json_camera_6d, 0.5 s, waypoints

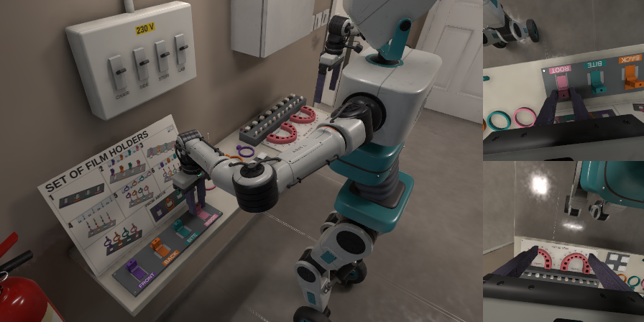R 339 -274 1256, -2 78 63, -59 50 -63, 128. L -145 150 1020, -1 78 63, -60 50 -63, 32. Base. Camera 795, 2 -78 -63
{"right": {"position": [0.339, -0.274, 1.256], "rotation": [0.805, 0.383, -0.453, -0.593, 0.500, -0.632], "gripper": 0.128}, "left": {"position": [-0.145, 0.150, 1.020], "rotation": [0.800, 0.384, -0.461, -0.600, 0.497, -0.627], "gripper": 0.032}, "base": [0.000, 0.000, 0.000]}

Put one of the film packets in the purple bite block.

{"right": {"position": [0.339, -0.274, 1.255], "rotation": [0.805, 0.383, -0.453, -0.593, 0.500, -0.632], "gripper": 0.128}, "left": {"position": [-0.137, 0.115, 1.006], "rotation": [0.730, 0.436, -0.526, -0.683, 0.452, -0.574], "gripper": 0.032}, "base": [0.000, 0.000, 0.000]}
